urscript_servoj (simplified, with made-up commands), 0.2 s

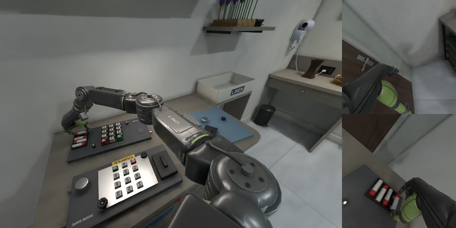R joints 89 23 -87 41 105 -56 -49, 702 -177 48, 17 -12 -98, 53 85 -1, 30, tips 15 15 124, 15 76 126, 6 45 63, -10 42 56, -22 42 51. L joints 18 87 20 110 88 -92 19, 386 445 226, 0 0 -100, -100 0 0, 96, tips 15 12 123, 21 -106 124, 4 -106 125, -13 -107 122, -28 -104 102. Torso joints 287. Base. Head -54 35. Camera 73 -70 473, 48 -66 -58, -81 -58 0
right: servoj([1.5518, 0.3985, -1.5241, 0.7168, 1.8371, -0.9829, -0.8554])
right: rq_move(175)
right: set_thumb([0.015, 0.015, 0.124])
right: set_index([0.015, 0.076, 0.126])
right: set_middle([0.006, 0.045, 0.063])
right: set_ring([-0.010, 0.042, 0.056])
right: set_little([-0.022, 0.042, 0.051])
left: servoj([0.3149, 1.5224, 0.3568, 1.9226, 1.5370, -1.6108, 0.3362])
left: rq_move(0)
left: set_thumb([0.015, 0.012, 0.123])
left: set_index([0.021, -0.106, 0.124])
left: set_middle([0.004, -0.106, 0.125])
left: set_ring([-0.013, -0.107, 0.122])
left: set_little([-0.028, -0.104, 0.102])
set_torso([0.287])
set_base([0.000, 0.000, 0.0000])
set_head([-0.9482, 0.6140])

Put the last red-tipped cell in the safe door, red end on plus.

right: servoj([1.5416, 0.3963, -1.5180, 0.7095, 1.8396, -0.9822, -0.8689])
right: rq_move(216)
right: set_thumb([0.016, 0.026, 0.123])
right: set_index([0.016, 0.066, 0.124])
set_base([0.000, 0.000, -0.0001])
